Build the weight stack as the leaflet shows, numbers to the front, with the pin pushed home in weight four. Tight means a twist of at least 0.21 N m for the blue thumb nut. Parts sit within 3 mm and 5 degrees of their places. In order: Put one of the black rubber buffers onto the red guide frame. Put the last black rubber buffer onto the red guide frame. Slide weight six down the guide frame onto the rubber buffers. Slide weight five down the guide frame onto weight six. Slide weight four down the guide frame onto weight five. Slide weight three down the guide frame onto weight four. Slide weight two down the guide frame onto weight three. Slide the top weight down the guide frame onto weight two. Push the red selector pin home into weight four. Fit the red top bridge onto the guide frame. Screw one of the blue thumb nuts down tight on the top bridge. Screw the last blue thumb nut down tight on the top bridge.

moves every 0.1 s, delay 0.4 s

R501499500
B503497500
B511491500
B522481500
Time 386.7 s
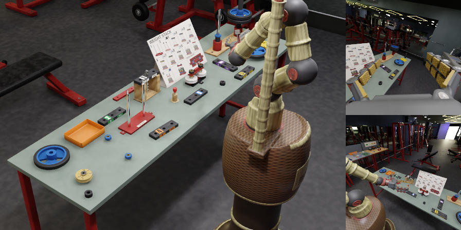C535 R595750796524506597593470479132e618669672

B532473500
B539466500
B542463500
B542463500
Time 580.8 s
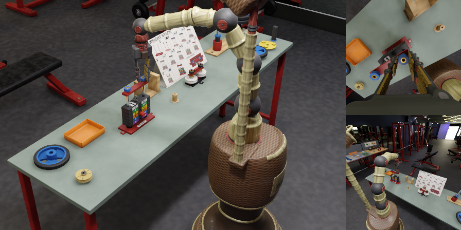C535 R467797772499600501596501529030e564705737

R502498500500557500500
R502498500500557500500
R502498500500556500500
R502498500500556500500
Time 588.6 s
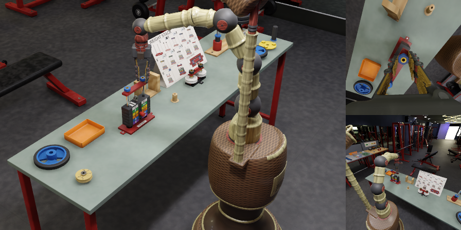C535 R467797772499600501596501472030e564705738

R502499500500556500500
R502499500500557500500
R502499500501557500500
R502499500500556500500
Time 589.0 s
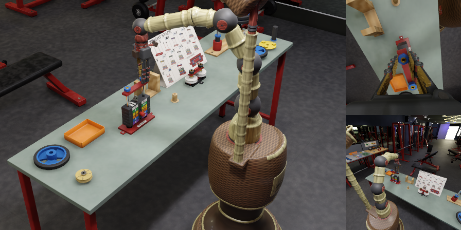C535 R467797772499600500546501411030e564705738

R502499500500556500500
R502499500500556500500
R502499500500557500500
R502499500500557500500
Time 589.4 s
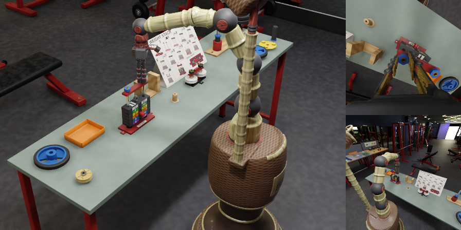C535 R467797772499600500468500405030e564705738

R501499500500556500500
R501499500500556500500
R501499500500557500500
R501499500500557500500
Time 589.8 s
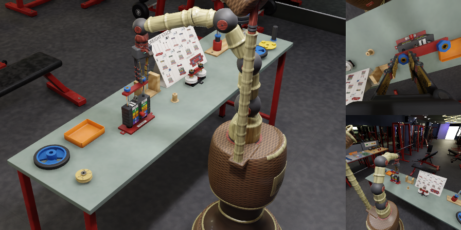C535 R467797772499600500409499458030e564705738

R501499500500556500500
R501499500500556500500
R501499500500556500500
R501499500500557500500
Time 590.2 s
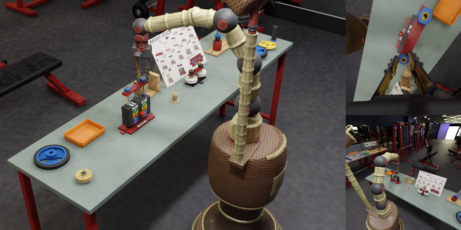C535 R467797772499600500407499536030e564705738

R501499500500557500500
R501499500500553500500
R501499500500534500500
hold
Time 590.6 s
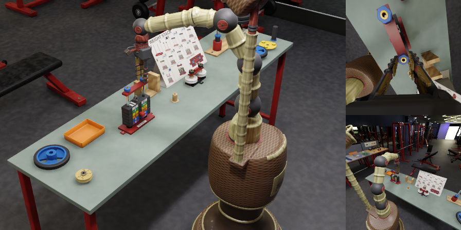C535 R467797772499600501461499592030e564705738

R501499500500502500500
hold
R501499500500500500511
hold
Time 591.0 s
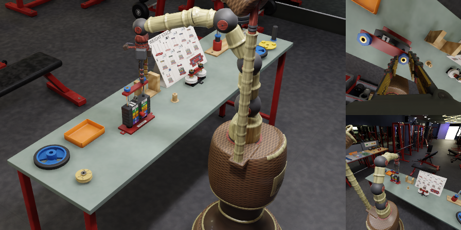C535 R467797772499600501511499599030e564705737

hold
hold
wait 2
R502497501500496500500
R502498501500478500500
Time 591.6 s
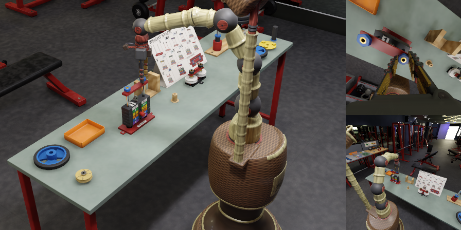C535 R467797772499600501511499599036e564706738

R502498501500457500500
R502499500500446500500
R502498500500444500500
R502498500499444500500
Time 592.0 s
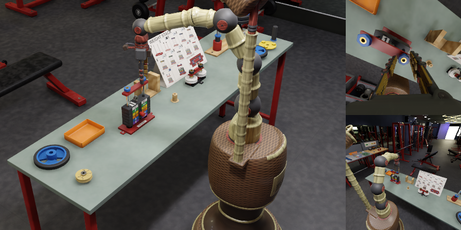C535 R467797772499600501506499600041e564705738

R502498500499444500500
R501499501500444500500
R501499501500443500500
R502498500500443500500
